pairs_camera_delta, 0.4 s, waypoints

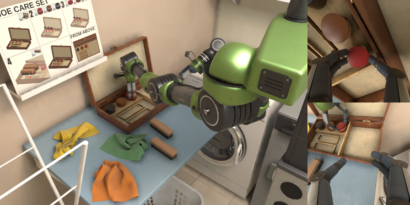R 136 -125 1508, -62 47 63, 41 -48 77, 59, tips 0 -39 146, 12 37 147, -12 38 146. L -119 -52 1569, 2 81 59, -16 -58 80, 45, tips 0 30 144, 12 -32 146, -12 -31 146. Base. Camera 1815, -1 -81 -59

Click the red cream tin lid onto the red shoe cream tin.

R: position x=+0 y=+0 z=+0 grip=+1 thumb thumb_x=+0 thumb_y=+0 thumb_z=+0 index index_x=+0 index_y=+0 index_z=+0 middle middle_x=+0 middle_y=-1 middle_z=+0 | L: position x=+0 y=-1 z=-1 rotation rx=-0.3 ry=+0.0 rz=+0.0 grip=-15 thumb thumb_x=+0 thumb_y=-32 thumb_z=-12 index index_x=+0 index_y=+28 index_z=-9 middle middle_x=+0 middle_y=+26 middle_z=-8 | base forward=+0 left=+0 turn_left=+0.0
